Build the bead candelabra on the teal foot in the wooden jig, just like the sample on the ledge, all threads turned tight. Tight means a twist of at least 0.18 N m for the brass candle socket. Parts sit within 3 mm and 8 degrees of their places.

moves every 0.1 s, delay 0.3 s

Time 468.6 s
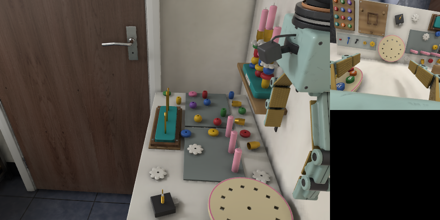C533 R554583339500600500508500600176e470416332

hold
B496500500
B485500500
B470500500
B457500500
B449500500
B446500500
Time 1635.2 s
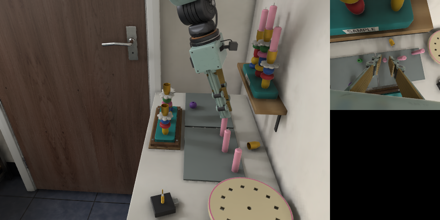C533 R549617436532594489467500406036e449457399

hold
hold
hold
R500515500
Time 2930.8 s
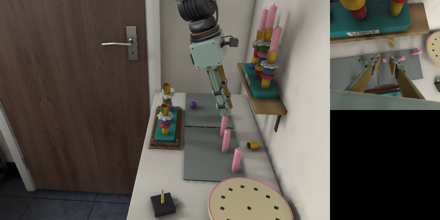C533 R549616436532594489467500406036e449456399

hold
R500516500
R500530500
R501533500
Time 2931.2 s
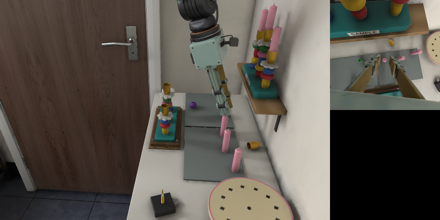C533 R549616436532594488467500406036e449457399

R500522500
R500510500501500500500
hold
hold
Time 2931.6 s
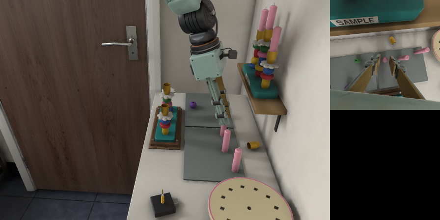C533 R550627436532594488467499406036e452464401

R500499500500500500478
hold
hold
hold
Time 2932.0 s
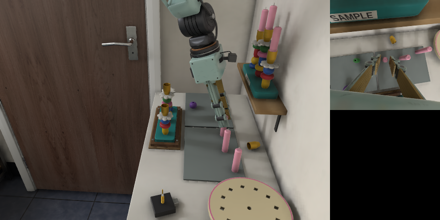C533 R550628436532594489467500406035e453464401

hold
hold
R500500500500500500493
R500500500500500500504
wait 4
R500491500
R500484500
R499490500
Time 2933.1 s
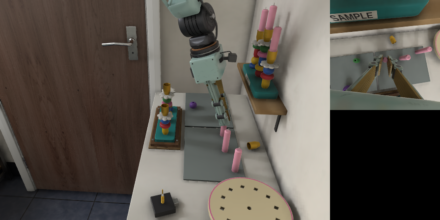C533 R550628436532594489467500406018e453464401

R500504500
R501512500
R500510500
R500506500
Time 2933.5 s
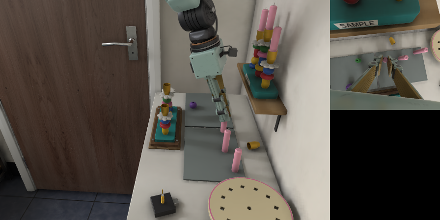C533 R550625436532594489467500406018e452462401

hold
hold
hold
R500501500500500500511
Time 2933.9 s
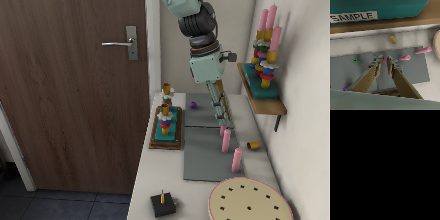C533 R550628436532594488467500406018e453464401

hold
hold
hold
hold
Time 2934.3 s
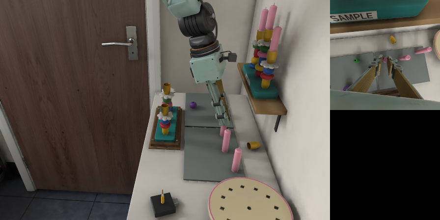C533 R550628436532594489467500406023e453464401

hold
hold
hold
hold
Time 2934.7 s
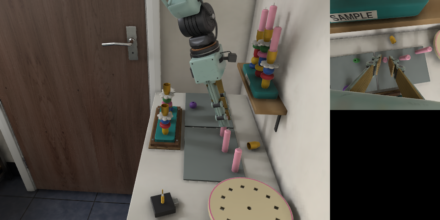C533 R550628436532594489467500406030e453464401

R500483500
R500467500500500500506
R499466500
R499481500
R500494500
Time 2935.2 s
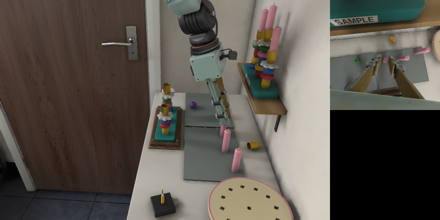C533 R550621436532594489467500406031e451460400

hold
hold
hold
hold
